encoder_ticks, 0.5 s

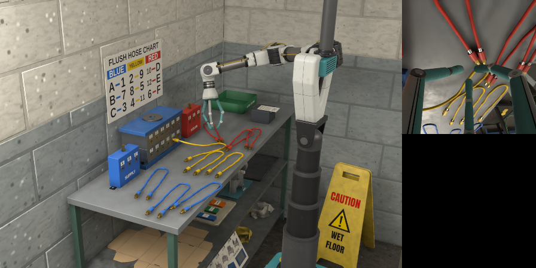R joints 77 35 -93 71 102 -82 -140, 600 -209 78, -27 21 -94, -95 8 29, 23, tips 0 -18 199, 16 9 200, -15 9 200. Torso joints 499. Base. Camera -649 1847 1027, 50 -78 -38, -84 -54 1
2924,2446,990,2857,3211,1111,459,23,0,-18,199,16,9,200,-15,9,200,499,0,0,2048

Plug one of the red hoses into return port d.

2915,2439,995,2834,3212,1105,405,24,0,-19,200,16,9,200,-16,9,200,499,0,0,2048
